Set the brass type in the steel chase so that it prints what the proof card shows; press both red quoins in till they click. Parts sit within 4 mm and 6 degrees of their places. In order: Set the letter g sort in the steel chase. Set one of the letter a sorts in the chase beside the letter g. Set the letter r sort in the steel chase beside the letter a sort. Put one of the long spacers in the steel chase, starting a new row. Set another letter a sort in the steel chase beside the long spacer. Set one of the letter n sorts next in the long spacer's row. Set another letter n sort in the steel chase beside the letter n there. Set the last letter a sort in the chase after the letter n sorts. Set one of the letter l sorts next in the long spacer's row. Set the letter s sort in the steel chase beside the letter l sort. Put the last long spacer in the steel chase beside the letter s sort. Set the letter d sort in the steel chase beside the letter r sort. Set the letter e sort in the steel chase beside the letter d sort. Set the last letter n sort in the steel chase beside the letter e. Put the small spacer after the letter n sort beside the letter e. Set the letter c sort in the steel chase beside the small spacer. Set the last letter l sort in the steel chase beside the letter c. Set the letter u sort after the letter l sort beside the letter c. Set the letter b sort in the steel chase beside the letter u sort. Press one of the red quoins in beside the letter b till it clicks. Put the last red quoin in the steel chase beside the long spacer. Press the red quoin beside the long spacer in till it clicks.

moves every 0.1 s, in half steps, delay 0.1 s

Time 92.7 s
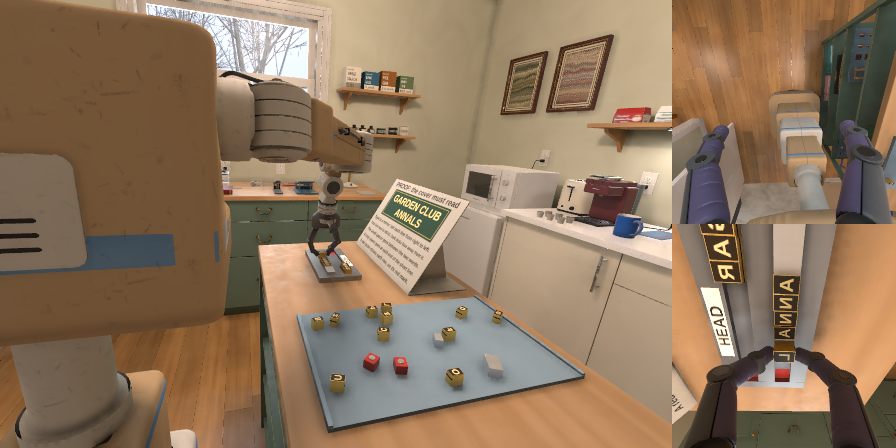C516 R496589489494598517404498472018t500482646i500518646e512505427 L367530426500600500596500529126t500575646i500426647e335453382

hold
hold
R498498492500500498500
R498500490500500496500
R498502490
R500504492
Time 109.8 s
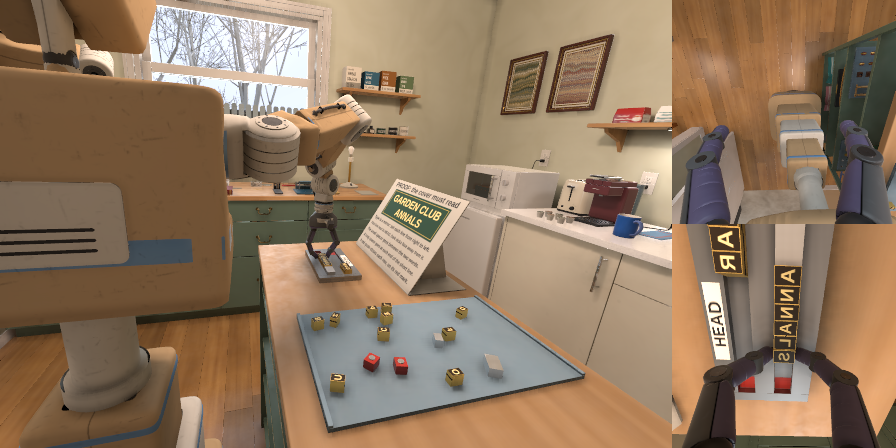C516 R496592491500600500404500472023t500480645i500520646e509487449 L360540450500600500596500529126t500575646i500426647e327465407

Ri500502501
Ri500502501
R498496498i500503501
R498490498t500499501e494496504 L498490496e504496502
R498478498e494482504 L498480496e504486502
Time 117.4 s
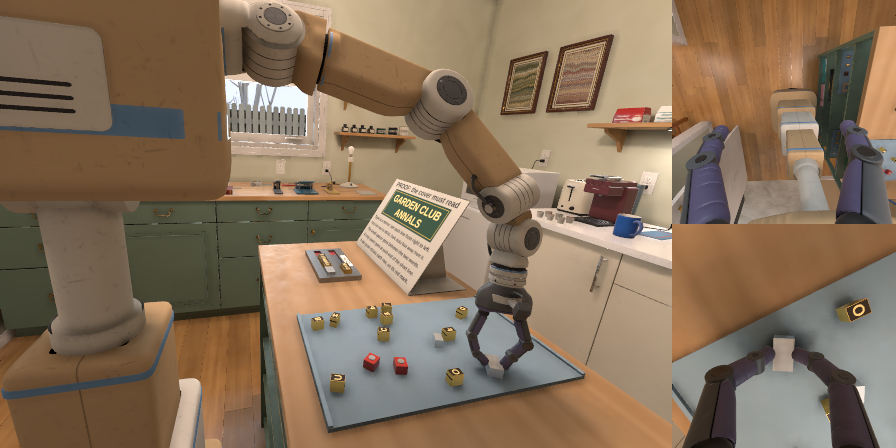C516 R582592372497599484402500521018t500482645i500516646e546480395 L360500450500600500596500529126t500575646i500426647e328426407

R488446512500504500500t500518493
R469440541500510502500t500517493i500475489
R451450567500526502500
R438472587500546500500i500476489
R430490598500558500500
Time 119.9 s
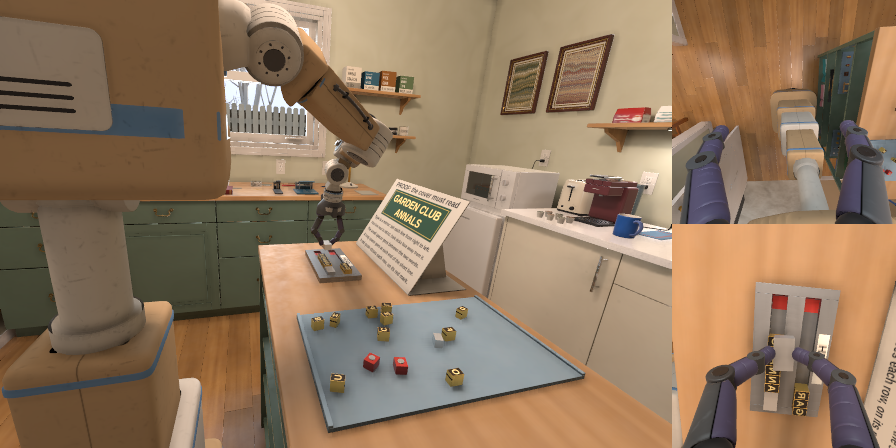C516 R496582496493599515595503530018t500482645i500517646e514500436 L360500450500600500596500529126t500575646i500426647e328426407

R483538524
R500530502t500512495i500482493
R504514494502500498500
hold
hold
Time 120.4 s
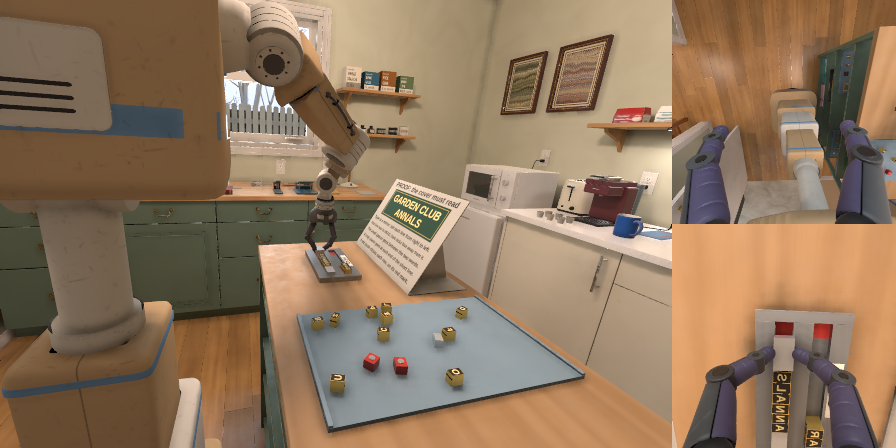C516 R494589500494599515596502528018t500482645i500517646e508502438 L360500450500600500596500529126t500575646i500426647e328426407

hold
R498500492500500498500
R498506488
R500506490
R500504494
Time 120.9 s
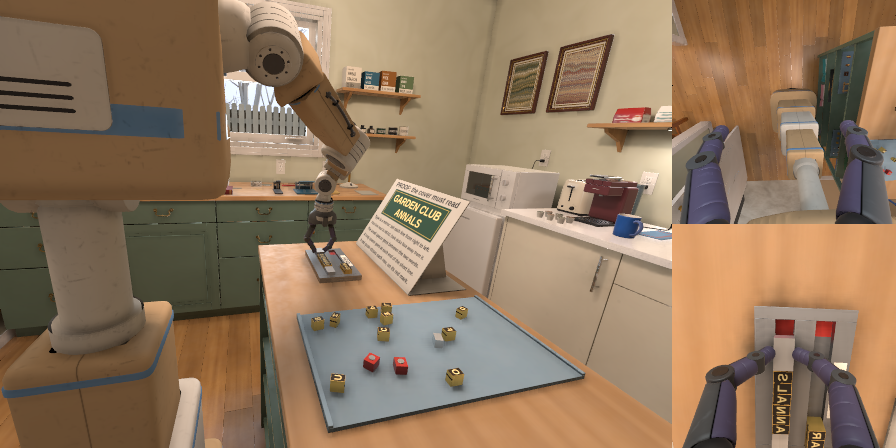C516 R494591499495599515596501528018t500482645i500517646e508503438 L360500450500600500596500529126t500575646i500426647e328426407

R498504494
R498502492
R500500492
R500498492
R500498492
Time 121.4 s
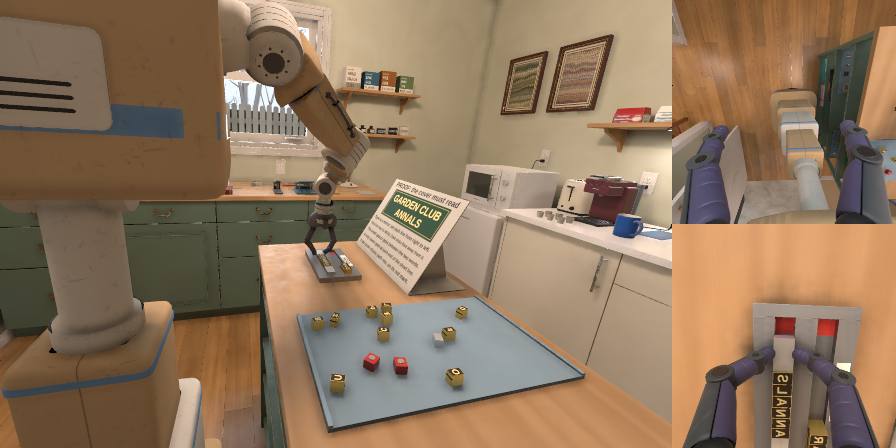C516 R494592498495599515596501528018t500482645i500517646e508503437 L360500450500600500596500529126t500575646i500426647e328426407

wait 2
R500500494t500506498i500491497
Rt500501500i500499500
Rt500498500i500502500
R500494494t500496500i500504500
R500476494t500494500i500507500
R504454488t500495500
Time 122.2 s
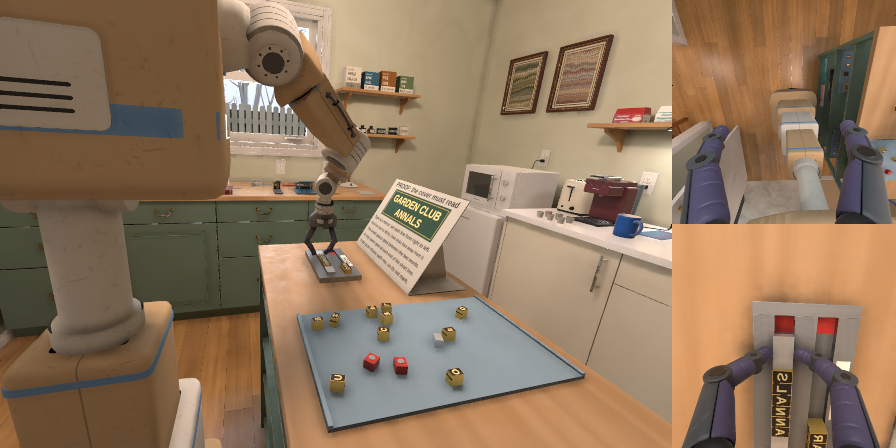C516 R494591498495599515596501528027t500477646i500521646e510503437 L360500450500600500596500529126t500575646i500426647e328426407

R527448461t500498500
R553456433500496500500
R570472412500492500500
R580488402498490500500
R580496400498490500500
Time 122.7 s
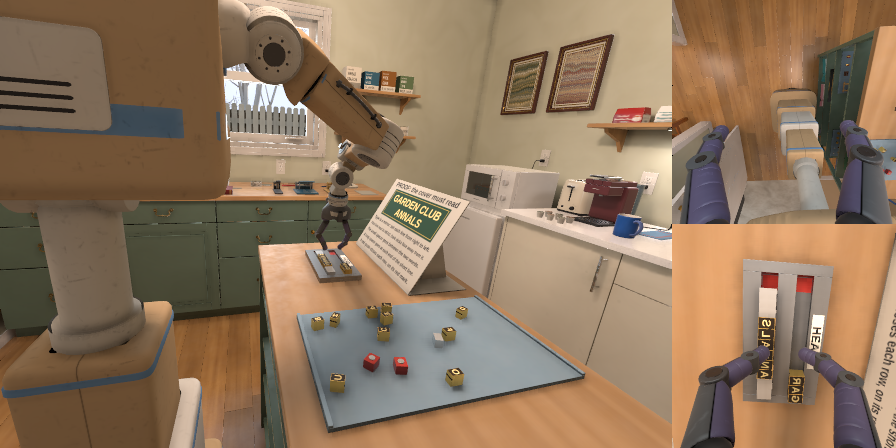C516 R511582477495599515594500534033t500475646i500525646e530497421 L360500450500600500596500529126t500575646i500426647e328426407

R578496404500490502500
R562496423500490502500
R549496437500492500500
R545496443500494500500
R541494449500494500500
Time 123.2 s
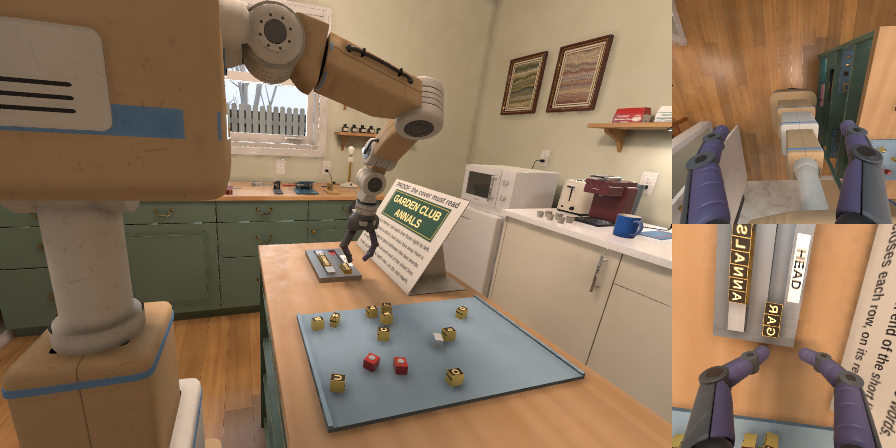C516 R526582460494599515592500540033t500475646i500525646e543477409 L360500450500600500596500529126t500575646i500426647e328426407

R529496461e508458500
R517498472500496502500e508486490
R515496472500496502500e509506476
R521496470e509514464
R521494472500498498500e507516462
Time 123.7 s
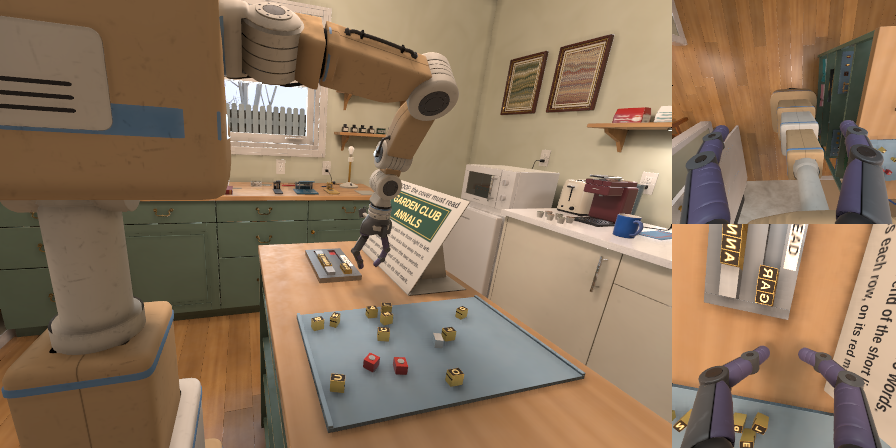C516 R532582453492599515590501543033t500475646i500525646e545473404 L360500450500600500596500529126t500575646i500426647e327426407

R519492476e505518464
R517494476500498500500e505514464
R517496474500498500500e503514466
R537496455500494500500e501526444
R566496427500490500500e496536414
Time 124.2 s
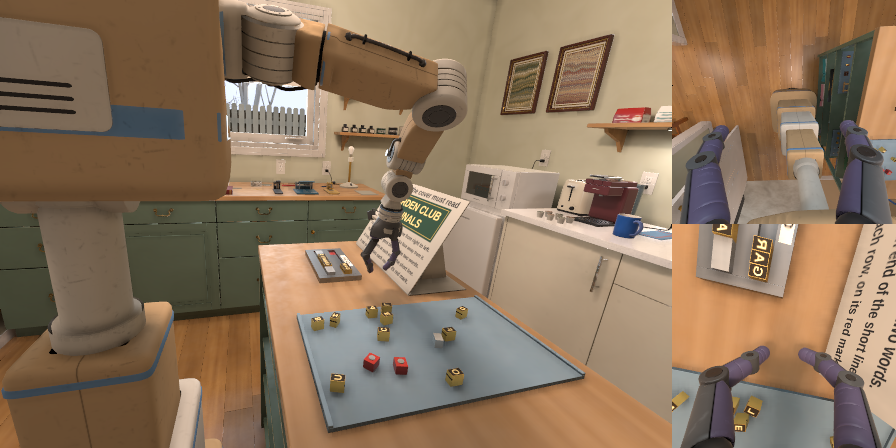C516 R539582445492599515589500546033t500475646i500525646e546479391 L360500450500600500596500529126t500575646i500426647e328426407

R584498410500490500500e490538414
R592498408500488498500e484536428
R594498418500488498500e485530460
R598498428500490500500e490524492
R595502444500492500500e501508530
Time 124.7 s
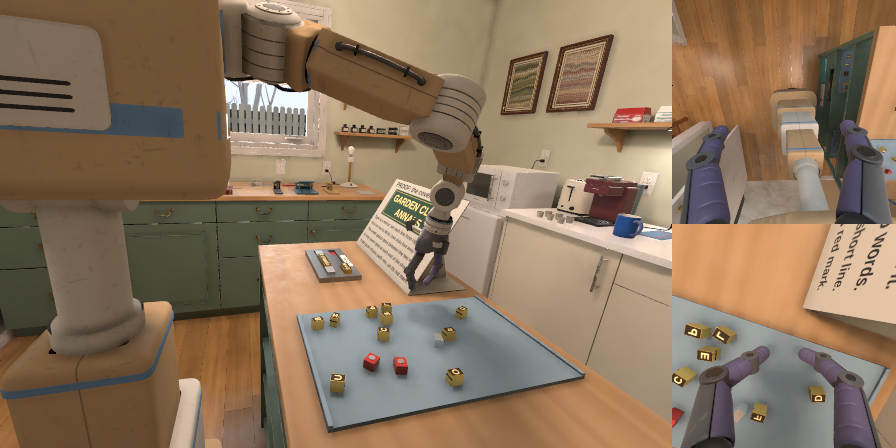C516 R565582423490598514583500555033t500475646i500525646e543487375 L360500450500600500596500529126t500575646i500426647e328426407

R591504458500494500500e512492570
R579504470498496498500e508490592
R556504481e500500584
R538500489e493502562
R520496494500500496500e495502532
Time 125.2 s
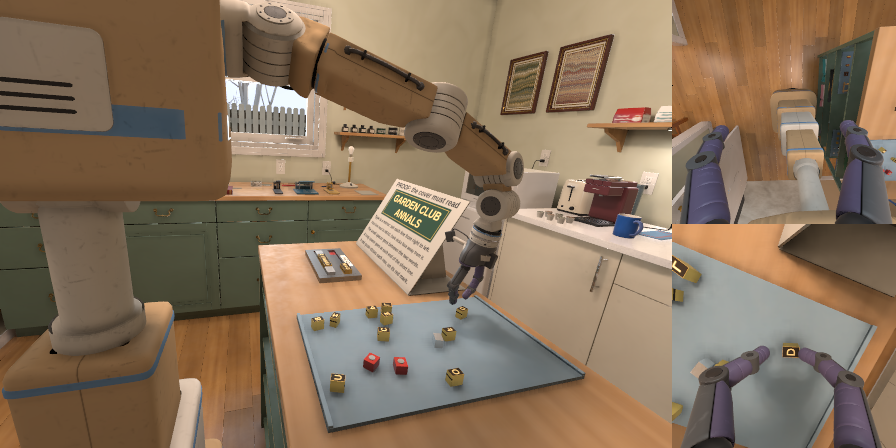C516 R583584415489598514582501558033t500475646i500525646e544487393 L360500450500600500596500529126t500575646i500426647e328426407

R506494496
hold
hold
hold
hold
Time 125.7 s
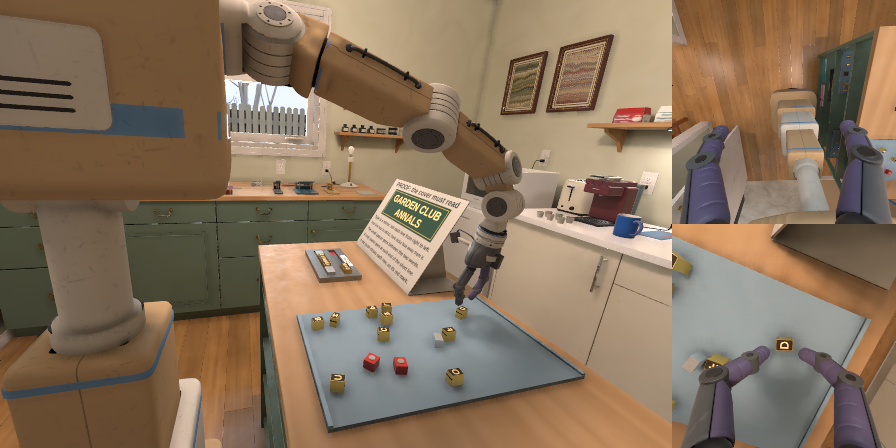C516 R585584415490599514582500558033t500475646i500525646e544487394 L360500450500600500596500529126t500575646i500426647e328426407

R494494498
hold
R494496496
hold
hold
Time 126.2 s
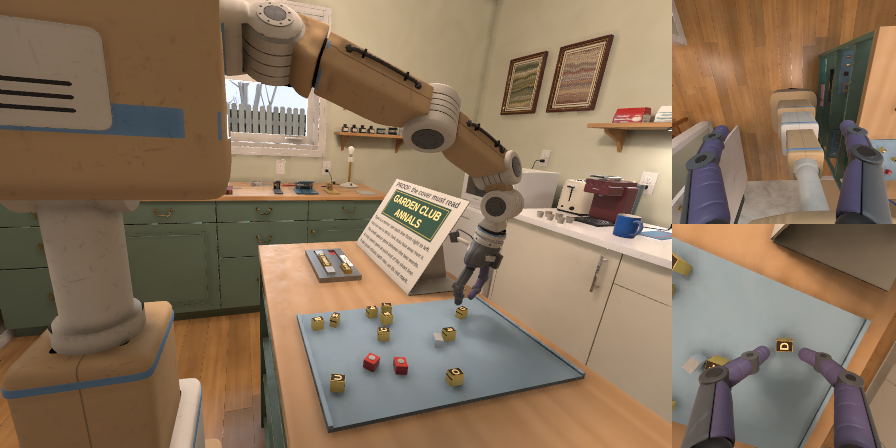C516 R584584415490599514582500558033t500475646i500525646e544487394 L360500450500600500596500529126t500575646i500426647e327426407

hold
R496508498
R496522498
R496524500
R496524498t500504500i500496500
R498518496
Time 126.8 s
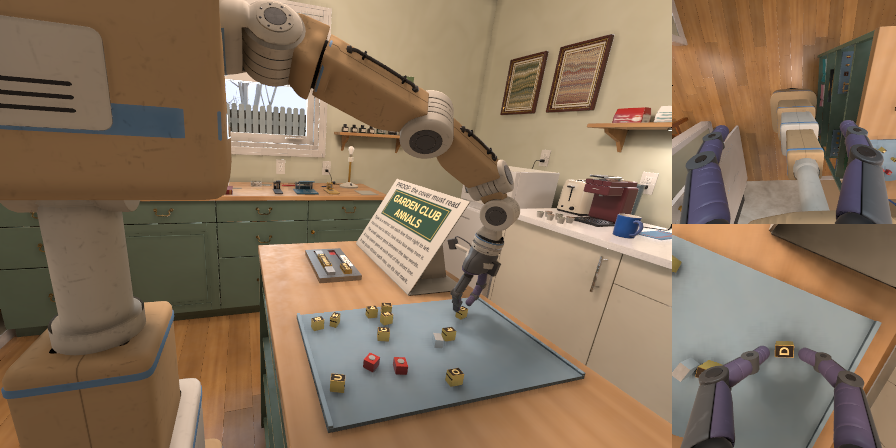C516 R584590416490599513582501558032t500476646i500524646e542490397 L360500450500600500596500529126t500575646i500426647e328426407

R498510496t500504500
R496502498t500504500i500496500
R496498498t500504500i500496500
hold
R496496496t500506498i500491497
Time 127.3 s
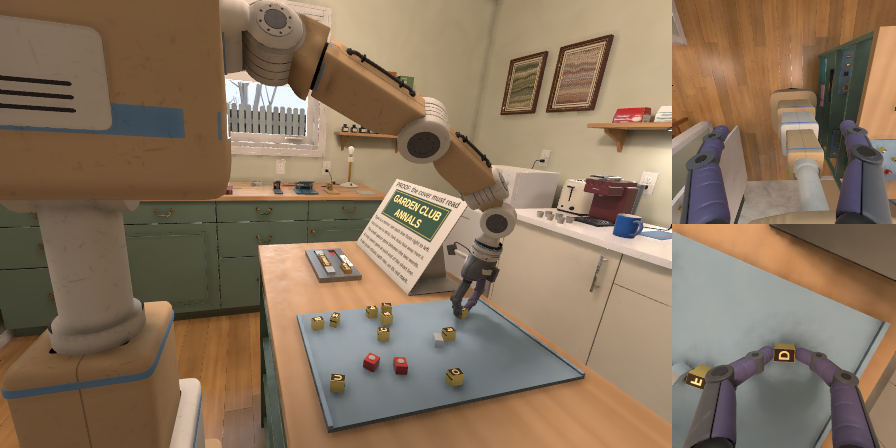C516 R584592416490599514582500558021t500482646i500519646e542492397 L360500450500600500596500529126t500575646i500426647e327426407

Rt500515494i500479491
Rt500520490i500471485
Rt500518491i500473487
Rt500518492i500473488
hold
R496492494t500519492i500471487
hold
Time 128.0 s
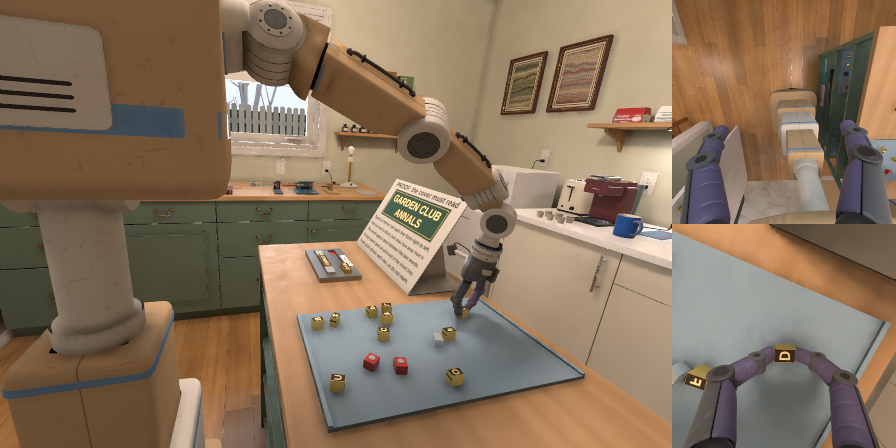C516 R584592416490599514582500558018t500483645i500518646e542492397 L360500450500600500596500529126t500575646i500426647e327426407

R496494496
Rt500518492i500473487
Rt500517493i500475489
R496484496t500516494i500476490
R496464496i500477490
R488456500t500515494
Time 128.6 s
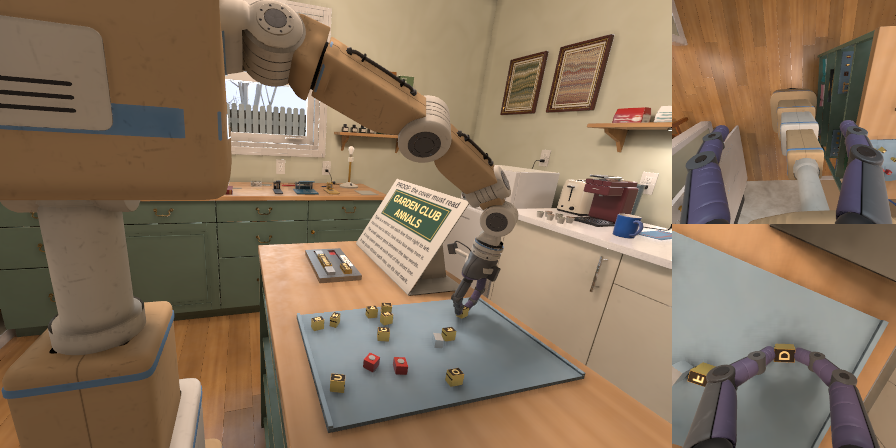C516 R585589416490599514582500558018t500483645i500518646e543490396 L360500450500600500596500529126t500575646i500426647e327426407

R474464507i500478491
R466470509t500514494i500480491
R466468511t500513495i500480492
R470468511i500481492
R456474519502504502500
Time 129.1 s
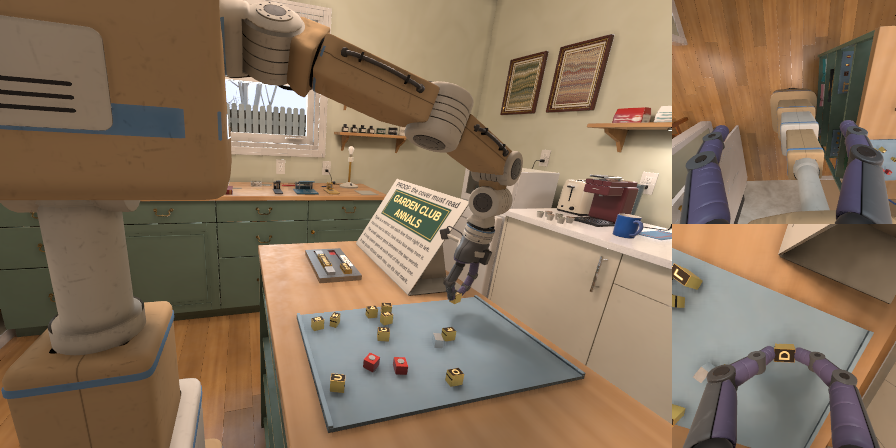C516 R578582418491599513581500558018t500483646i500518646e545486384 L360500450500600500596500529126t500575646i500426647e327426407

R425484536502508502500
R401490548502512500500t500512495i500482493e489524458
R393492554502514500500
R391494560502514502500e490524502
R395496566500514502500e495522526
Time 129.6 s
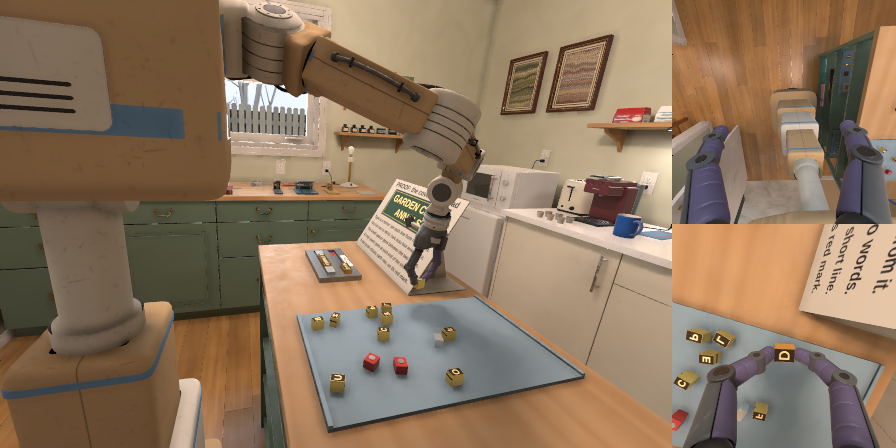C516 R554580432493599515587499549018t500483646i500518646e541492374 L360500450500600500596500529126t500575646i500426647e328426407

R403496570500514502500e495524544
R406496578502516502500e497518564
R412496586502516502500e502500582
R420496586500514502500
R426494592500514502500
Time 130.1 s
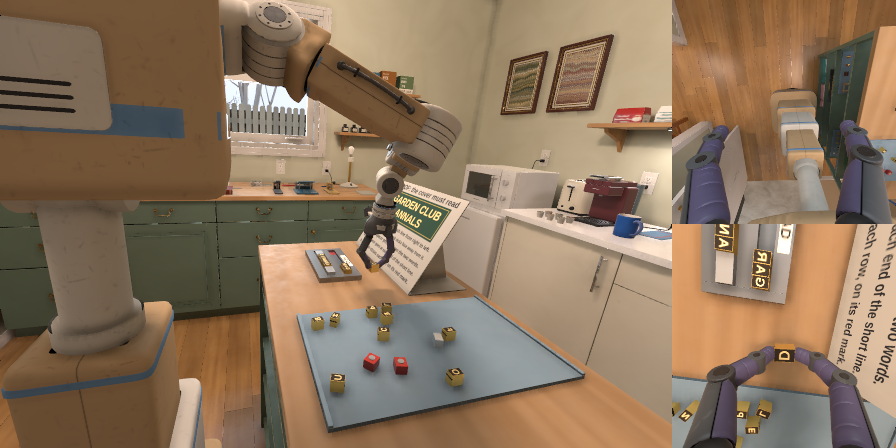C516 R527580456495599515594499534018t500483646i500518646e540496393 L360500450500600500596500529126t500575646i500426647e328426407

R432494595500512500500
R436502591502510500500
R440516583
R453526565502502502500
R477532533
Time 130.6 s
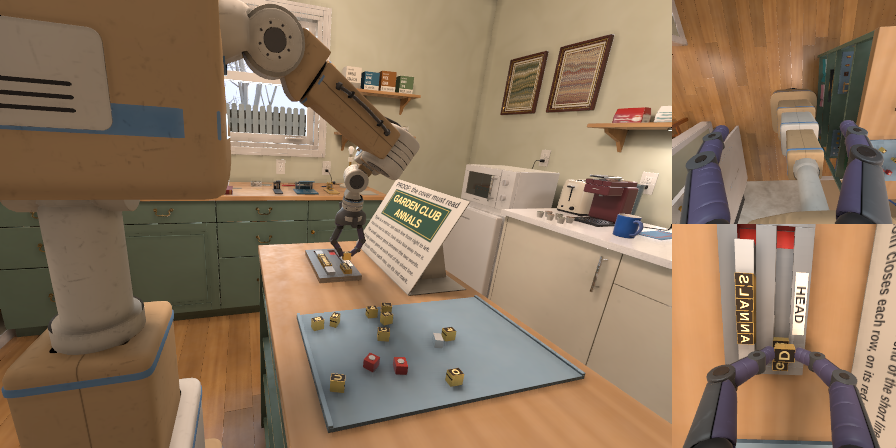C516 R513584477496599515596500528018t500483646i500518646e528504415 L360500450500600500596500529126t500575646i500426647e328426407

R492530506e476524507
R498516496
hold
hold
hold
